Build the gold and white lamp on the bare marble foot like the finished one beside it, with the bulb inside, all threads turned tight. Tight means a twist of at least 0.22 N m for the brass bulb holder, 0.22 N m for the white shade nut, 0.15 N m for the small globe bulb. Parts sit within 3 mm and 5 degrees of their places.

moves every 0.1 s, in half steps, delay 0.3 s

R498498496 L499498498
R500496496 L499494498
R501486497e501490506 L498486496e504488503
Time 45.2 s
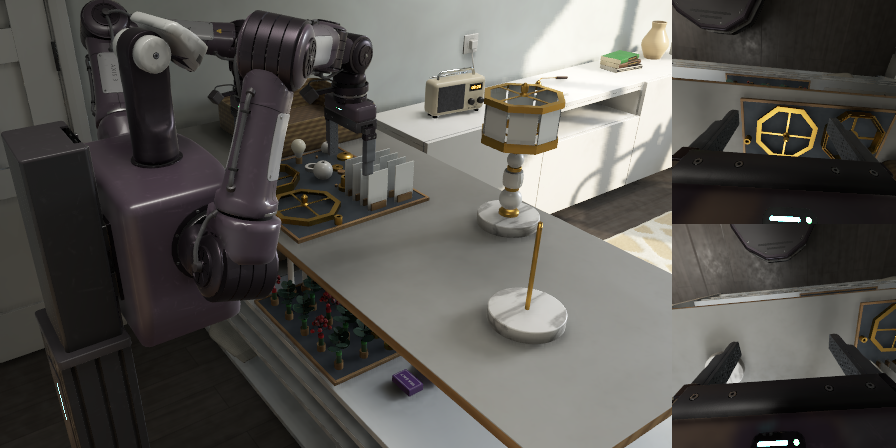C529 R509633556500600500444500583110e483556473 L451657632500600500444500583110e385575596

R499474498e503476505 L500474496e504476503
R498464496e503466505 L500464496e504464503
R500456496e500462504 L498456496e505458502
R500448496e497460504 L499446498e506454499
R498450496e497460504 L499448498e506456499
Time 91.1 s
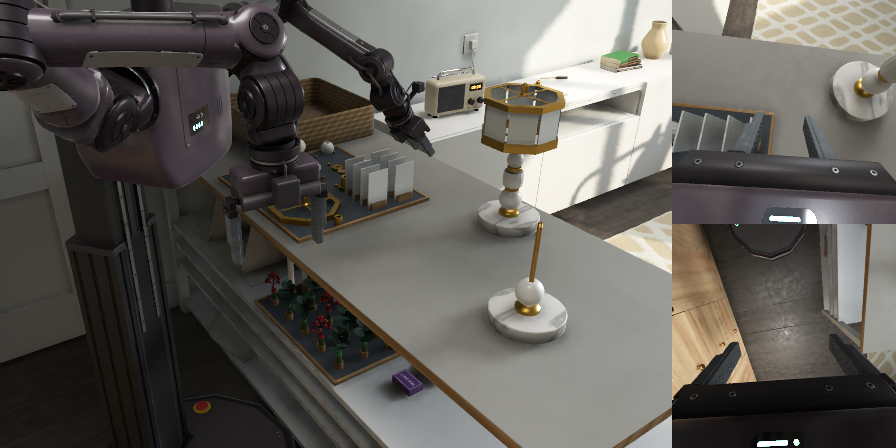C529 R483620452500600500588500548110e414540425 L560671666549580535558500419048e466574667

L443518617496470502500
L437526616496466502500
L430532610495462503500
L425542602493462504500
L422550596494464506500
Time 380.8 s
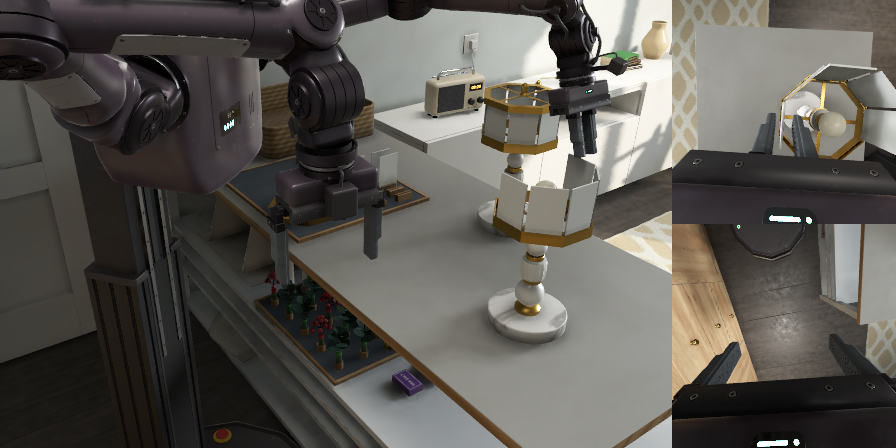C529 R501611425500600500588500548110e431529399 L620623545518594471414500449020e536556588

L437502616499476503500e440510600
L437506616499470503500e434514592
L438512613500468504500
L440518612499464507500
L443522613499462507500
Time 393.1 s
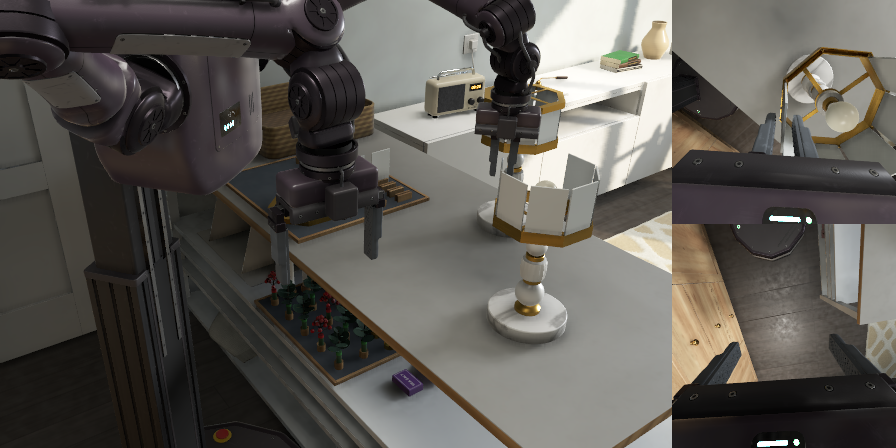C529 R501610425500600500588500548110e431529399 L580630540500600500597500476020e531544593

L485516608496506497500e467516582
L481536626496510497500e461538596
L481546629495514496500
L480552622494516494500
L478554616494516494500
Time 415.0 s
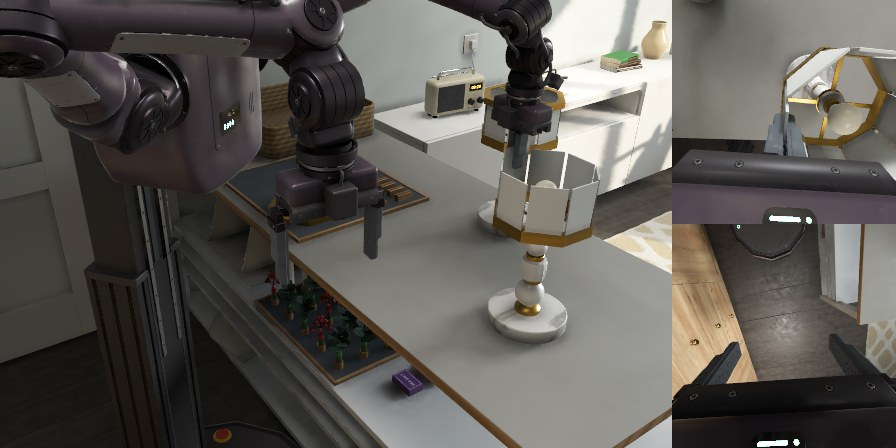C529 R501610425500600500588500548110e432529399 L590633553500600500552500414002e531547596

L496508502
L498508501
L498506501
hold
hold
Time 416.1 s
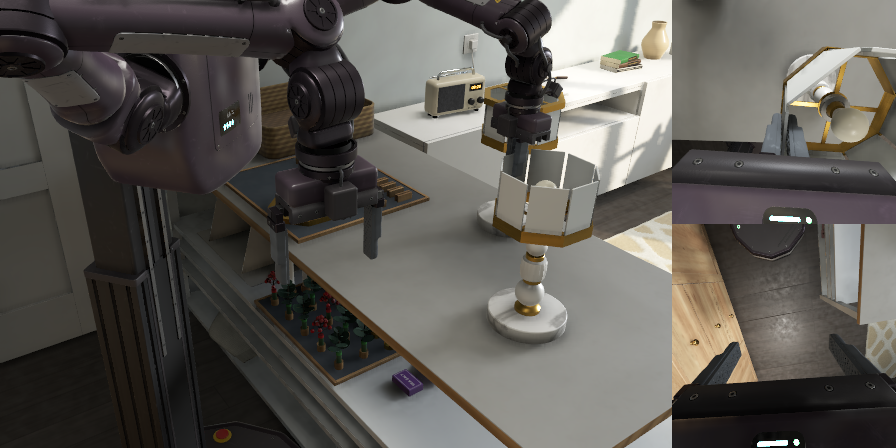C529 R501610425500600500588500548110e432529399 L590637553499600500552500414013e532549596

L498462501
L498436501
L495420503e485450485
L482440521502500499500e479456507
L468474547501498497500e473484542
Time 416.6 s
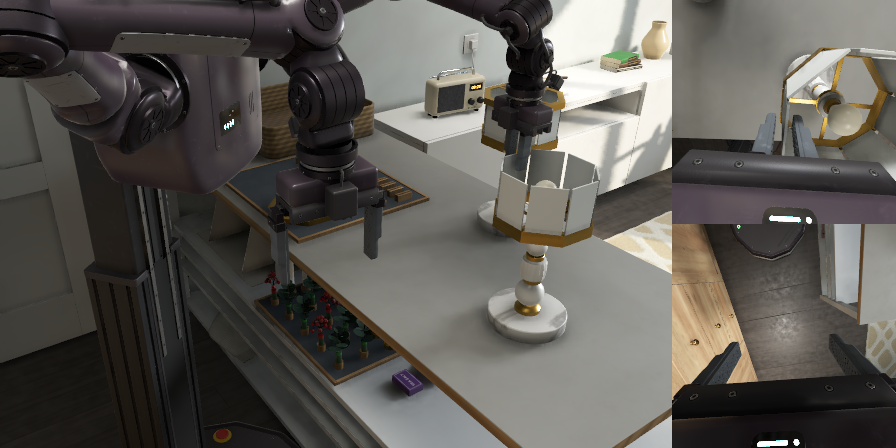C529 R501610425500600500588500548110e432529399 L590632553500600500552500414020e531548596

L453514577502494495500
L444542598503488489500
L440558603503484485500
L439566601504482482503
L439568594506480481500
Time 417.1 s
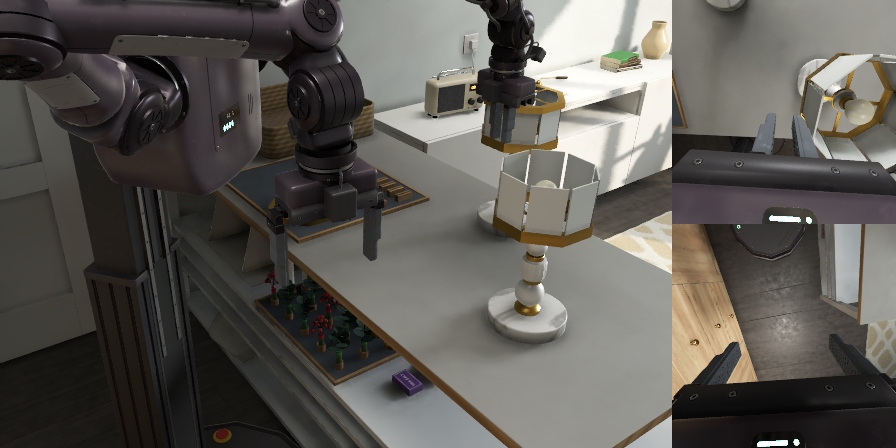C529 R501611425500600501588500548110e431529399 L582625566503600501554499416020e523541606

L438572588506480481505e417600579
L437578586507478480500e407606568
L436582587509474479508e402586550
Re506496503 L430582576511472483500e406550532
L422582570512472484503e415518523
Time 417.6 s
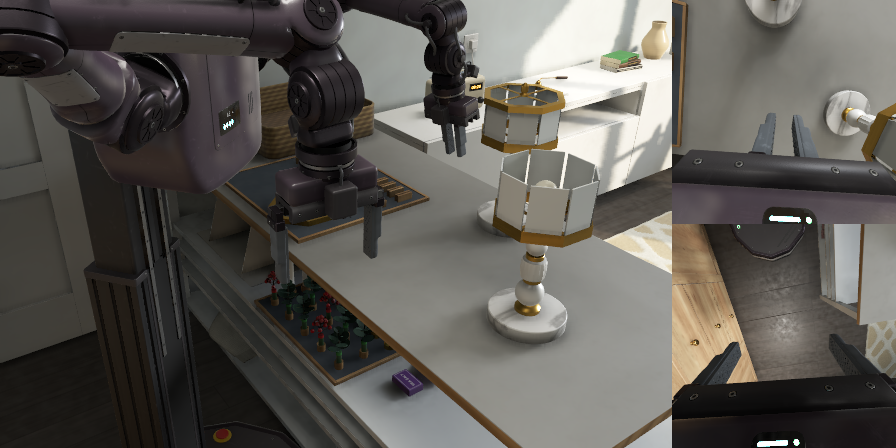C529 R501610425500600500588500548110e432529400 L566644592520598507568491427024e501563634

L407578568516472487500e417508515
L396566565519474490503e419508510
L392556565519474492500e421498506
L391548572520474494500e431476503
L392544578521476498500e455458501
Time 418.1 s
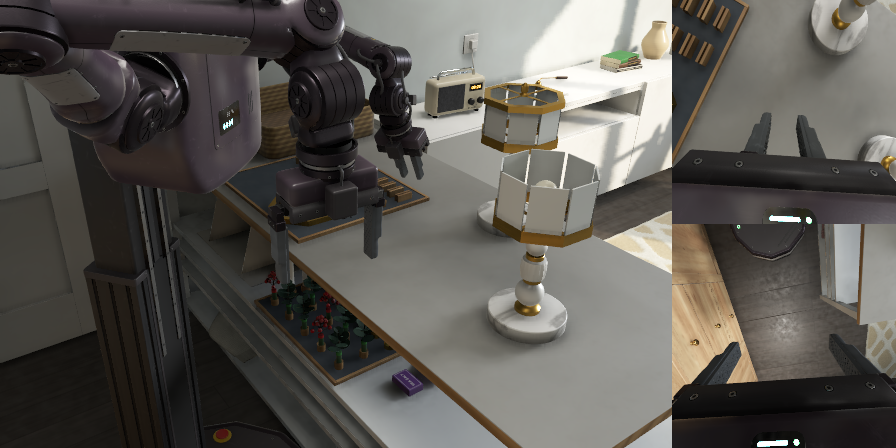C529 R501610425500600500588500548110e432528400 L544666613530592526583488446034e475576643

L394542578521478500500e473454496
L395540579519480501500e483456498
L396538581519482501500e500456496
L396540581516486500500e524468498
L397540578514490501500e559476500
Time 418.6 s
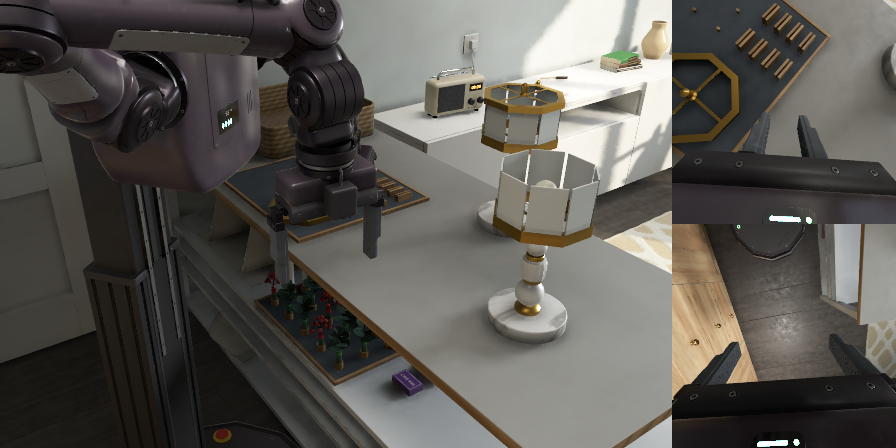C529 R501610425500600500588500548110e432528400 L515680633524583550593494464034e458569644

L408538570510494501500e581490499
L424536557e584506496
L445532541e559520496
L463526524e541520496
L481512510
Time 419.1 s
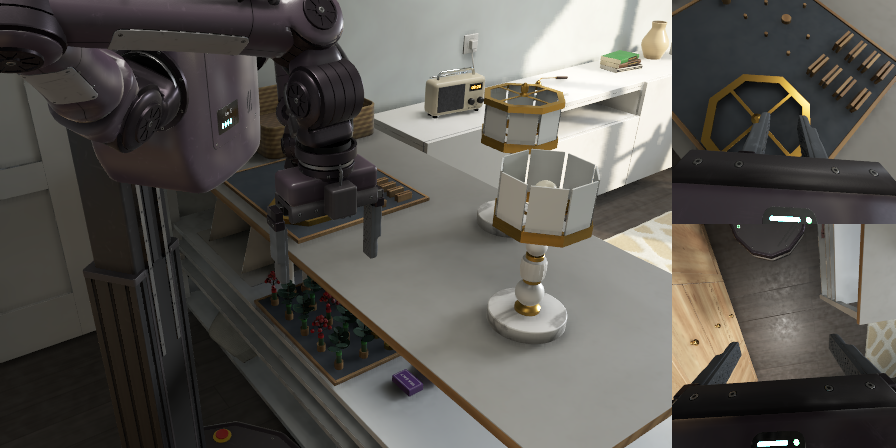C529 R501610425500600500588500548110e432528400 L488691655517577562596500473034e469561643

hold
L497498499
hold
hold
hold
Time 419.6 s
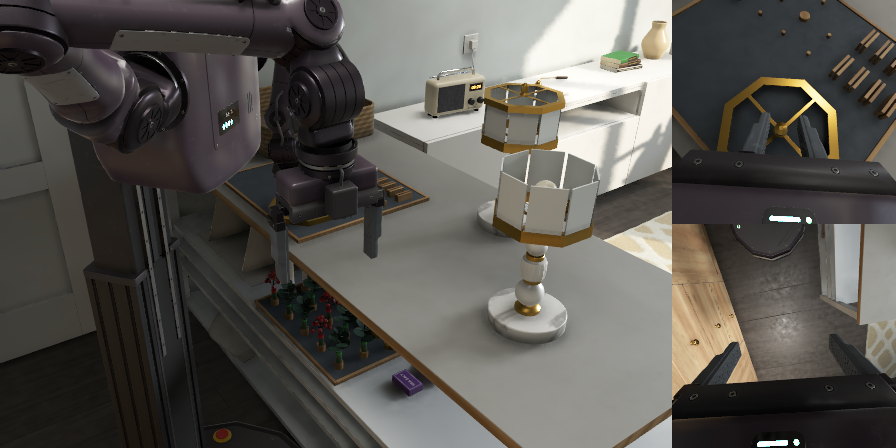C529 R501610425500600500588500548110e432528400 L481695660517577562596500473034e479565642

hold
L499500498
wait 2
L497498499
hold
L497506499
L496526502
L495536503500502500500
L496534500
L497524499
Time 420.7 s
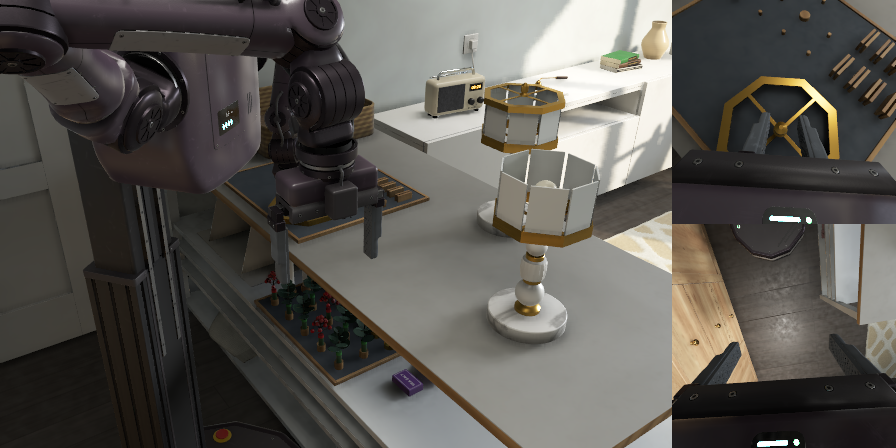C529 R501610425500600500588500548110e432528400 L481696659517577562596500473034e480566642

hold
L496500500500500500466
hold
hold
hold
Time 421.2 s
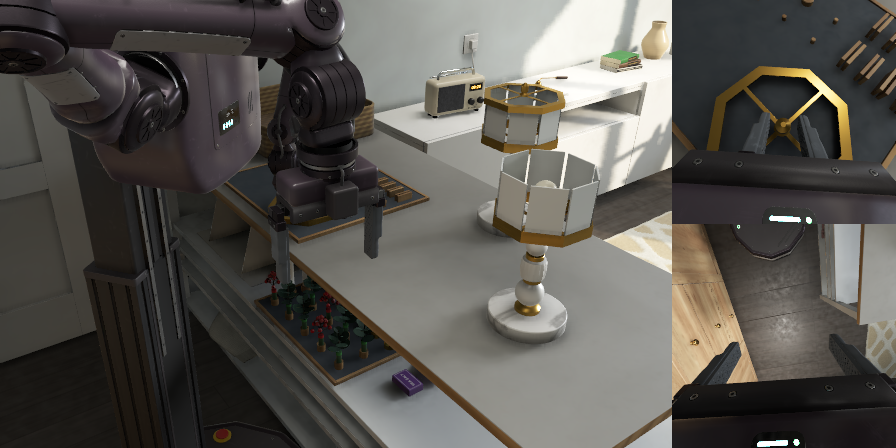C529 R501610425500600500588500548110e432528400 L481704660518577562596500473034e485574641

hold
hold
hold
hold
L497492499
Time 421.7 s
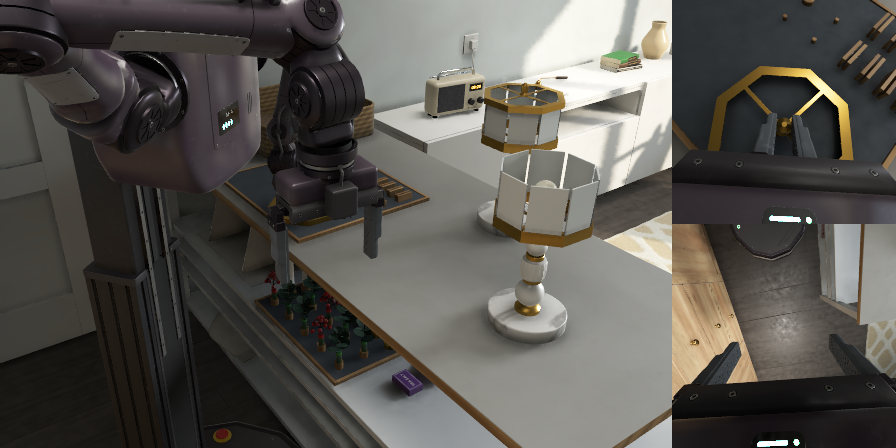C529 R501610425500600500588500548110e432528400 L481704660518577562596500472017e485574641

Re502500499 L499476498e492478502
L509462491e486460503
L532450478e481448503
L561444461e474446503
L579438448e461454503
L592432439499502498500e456464503
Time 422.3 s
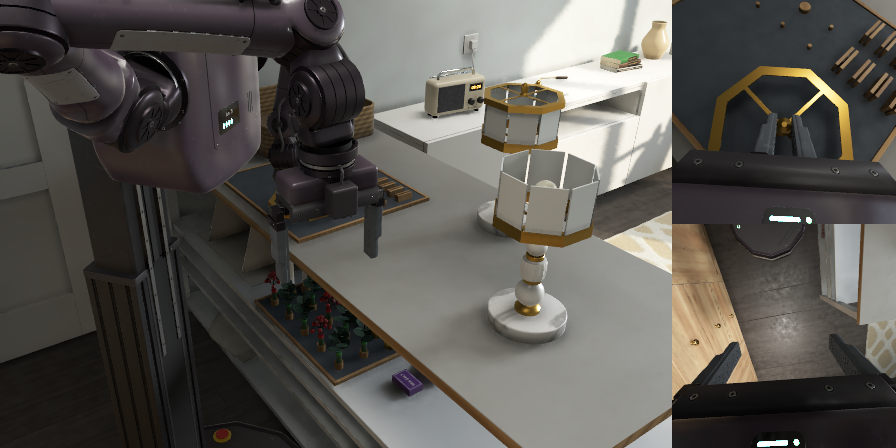C529 R501610426500600500588500548110e432528400 L482698659517577561596500473017e484569642

L594430438498508496500e462476502
L594430438498518496500e471490502
L595430440498524496500e476496502
L594428438498528496500e480502501
L595426435498532496500
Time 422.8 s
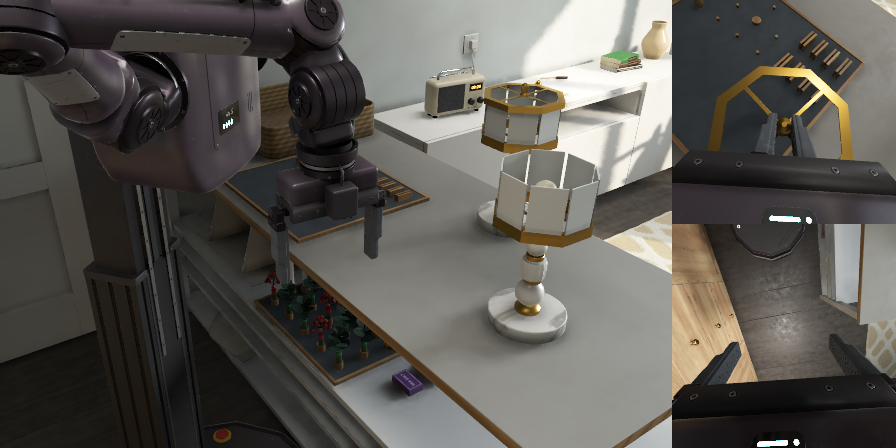C529 R501610425500600500588500548110e432528400 L507680643522577560595498468017e474558642

L593424436500536496500
L589422438500538496500
L587418437500540496500
L586414436500542496500
L582412433501544497500
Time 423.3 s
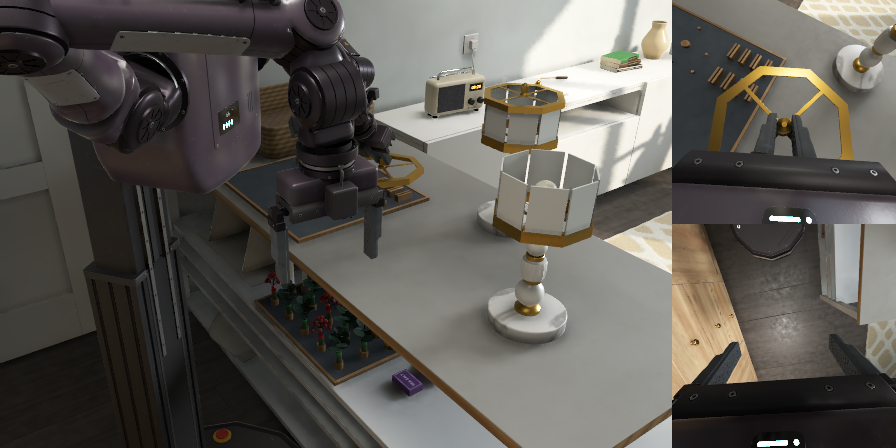C529 R501610425500600500588500548110e432528400 L534660626541577548581495441017e469558643

L578410430503546496500
L577412427503546496500e522524502
L574414422504544498500e543534500
L571420416504544498500
L571430407504542498500
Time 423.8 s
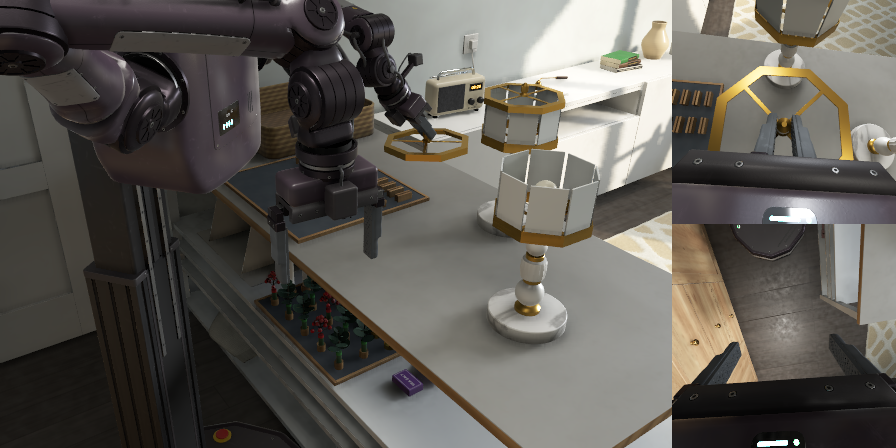C529 R501610425500600500588500548110e432528400 L557636607559576528549494413017e469559643

L569440399504542500500
L566452391503540501500
L564466386503538501500
L560478384504534500500e607526445
L556486388503530501500
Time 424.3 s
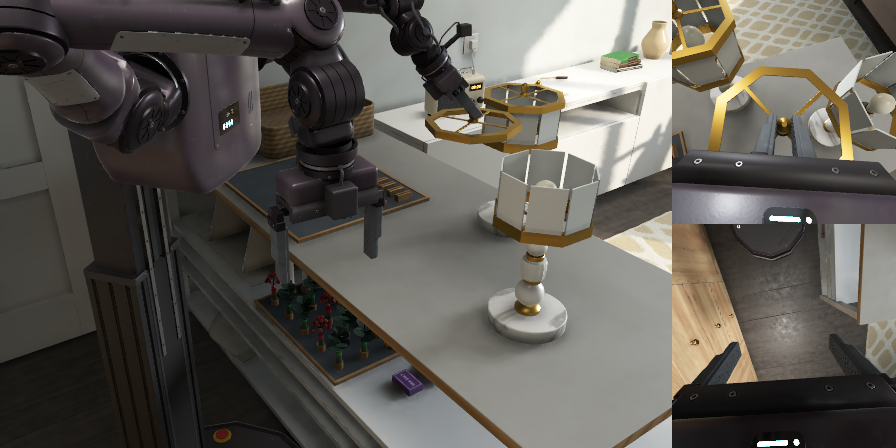C529 R501610425500600500588500548110e432528400 L578617582565575504509497400017e488568640

L550492396502526499500
L541500407500522500500
L534504420500516500500
L530506434500510500500
L523508446500506500500
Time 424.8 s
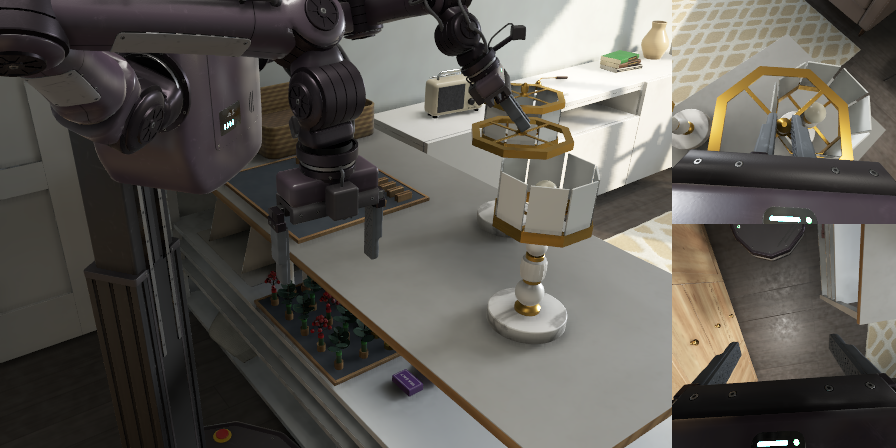C529 R501610425500600500588500548110e432528400 L594613551563577487479500402017e514575625

L517510459
L511512474
L504510486
hold
hold
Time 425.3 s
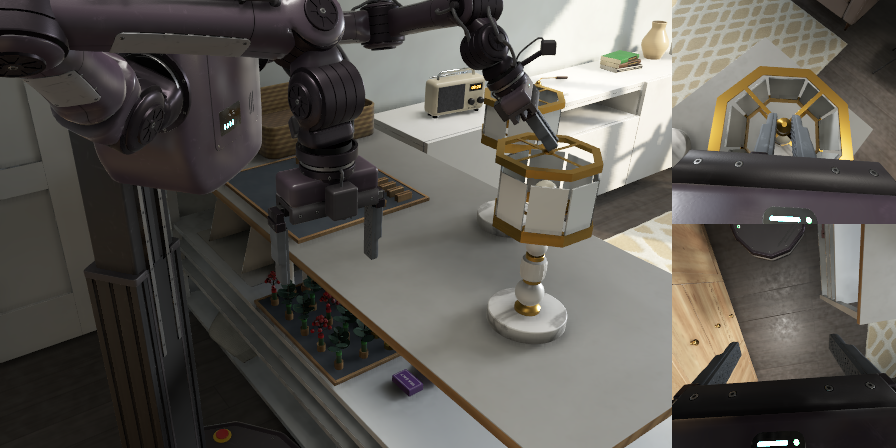C529 R501610425500600500588500548110e432529399 L602616536561577482472500404017e526578612

L498498501
hold
L498500501
L498502501
L496506502
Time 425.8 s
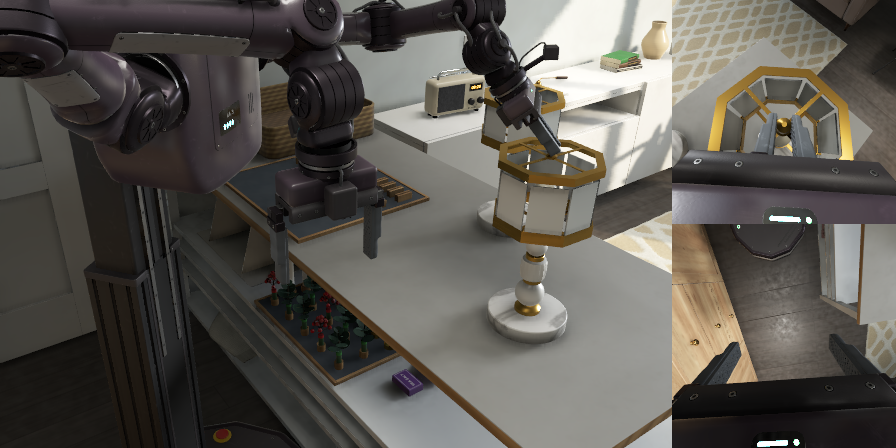C529 R501610425500600500588500548110e431529399 L603617534561577482472500404017e527579611

L496508502
L496508502
L498506501
L497506499
L497508499
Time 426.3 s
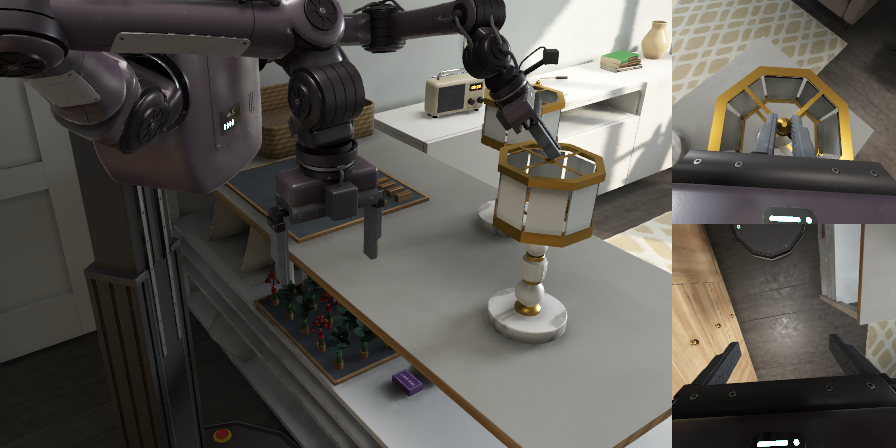C529 R501610425500600500588500548110e432529399 L603619534561577482472500404017e526579611

L496508500
L496508502
L496506502
hold
hold
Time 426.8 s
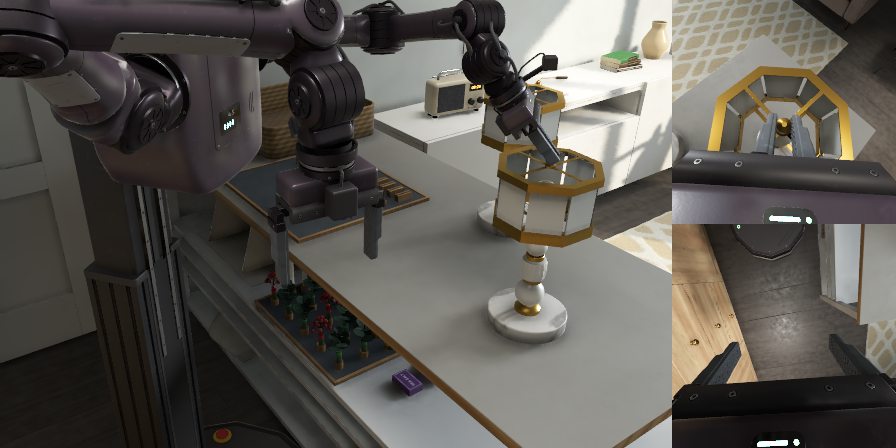C529 R501610425500600500588500548110e432529399 L603622534561577482472500404017e526580611

hold
L498498501500500500516
hold
hold
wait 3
L494494501
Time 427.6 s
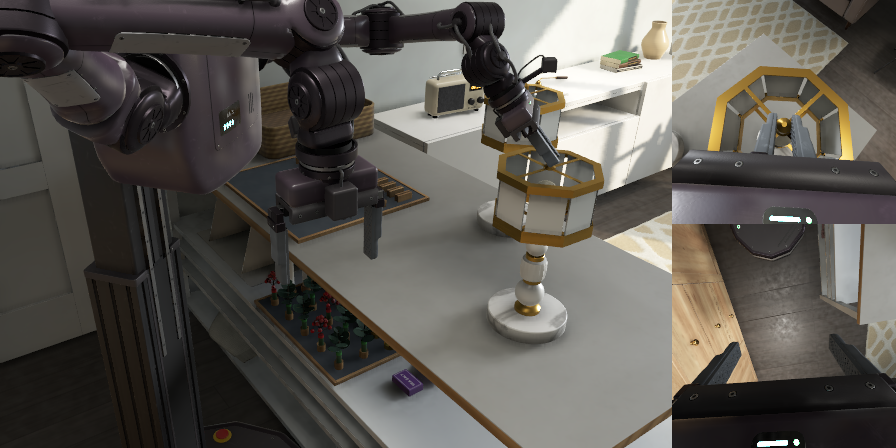C529 R501610425500600500588500548110e432529399 L603623535561577482472500404022e526581612

L486484503
L473472508
L455458513e492474518
L437450518500500500503e485454526
L421452522e477446533
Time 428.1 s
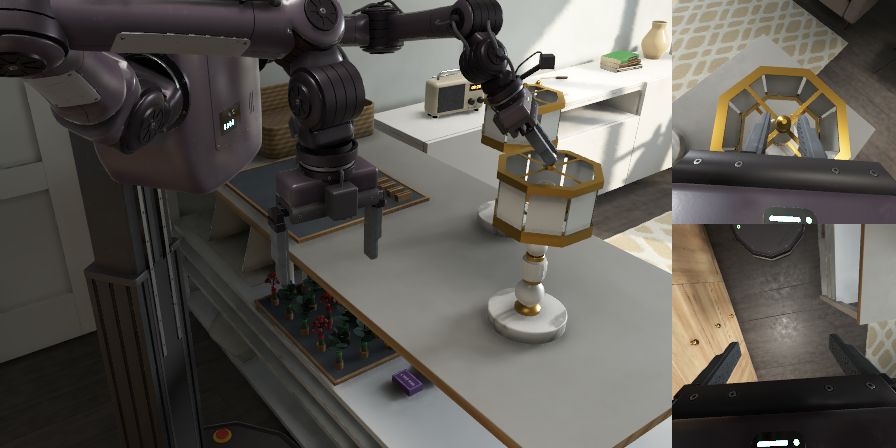C529 R501610425500600500588500548110e432529399 L601620535561577482472500404033e525580612

L414458526500500500511e469450535
L412460527e467452531
L414462526501500502508e466458530
L421466522e466456525
L433472518500500500503e464454522
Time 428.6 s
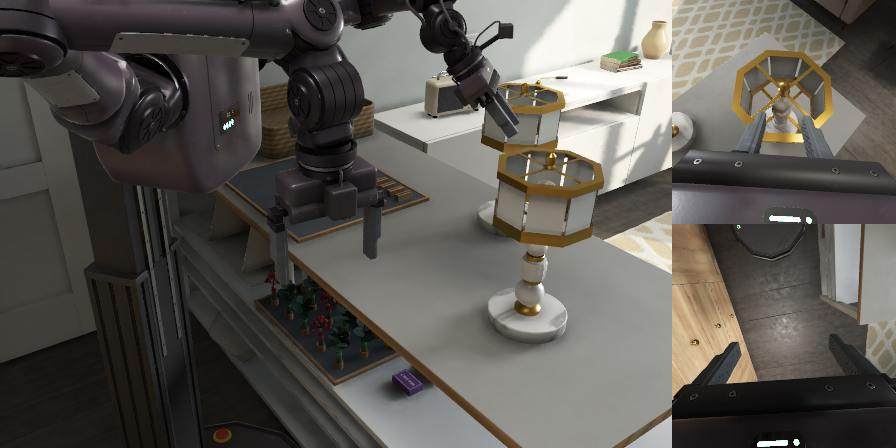C529 R501611425500600500588500548110e432529399 L582608541562576482473500404044e519569621

L449478516e468464517
L467486511501500502500e481476508
L482494505
hold
hold
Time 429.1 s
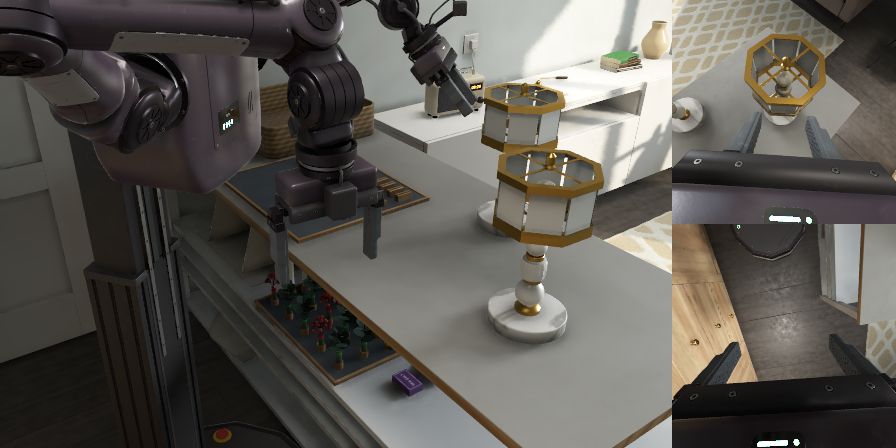C529 R501610425500600500588500548110e432528399 L564600546562576482473500404054e509557628

hold
hold
hold
hold
hold
hold
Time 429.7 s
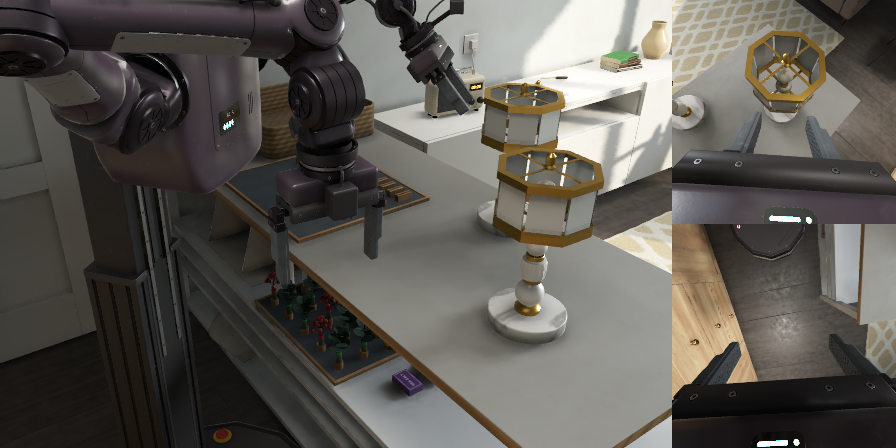C529 R501610425500600500588500548110e432528400 L563600546561577483473500404054e508556629

hold
hold
hold
hold
hold
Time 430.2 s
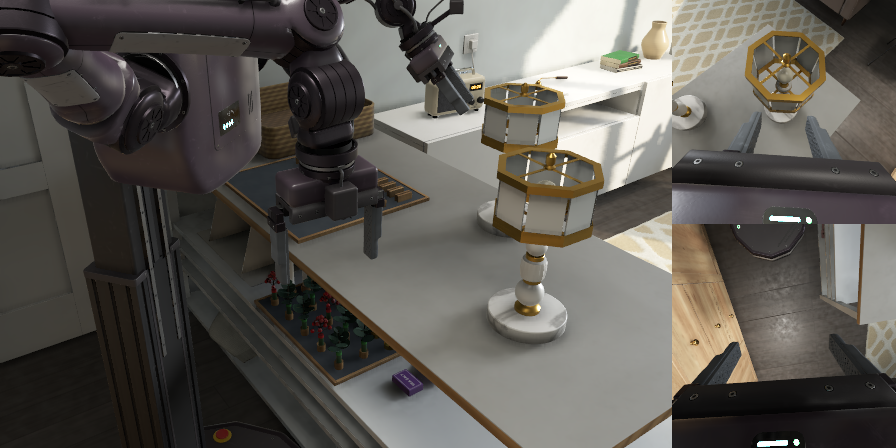C529 R501610425500600500588500548110e432529400 L563600546561577483472500404054e508556629

hold
hold
hold
hold
hold
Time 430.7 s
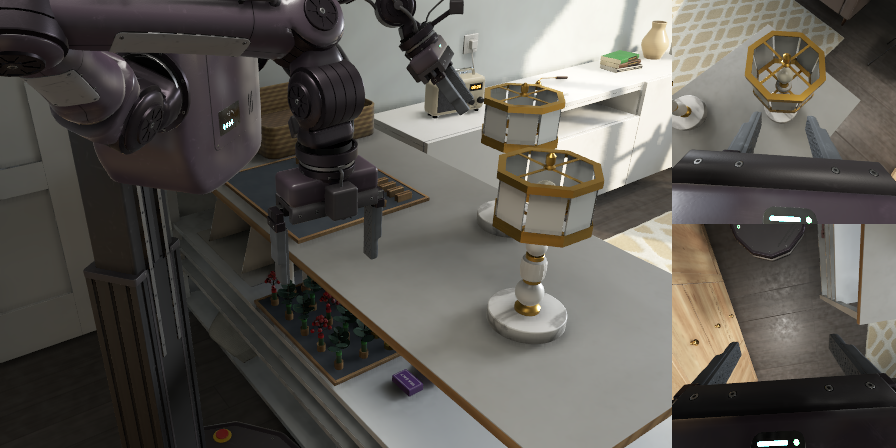C529 R501610425500600500588500548110e432529400 L563600546561577482472500404054e508556629

done
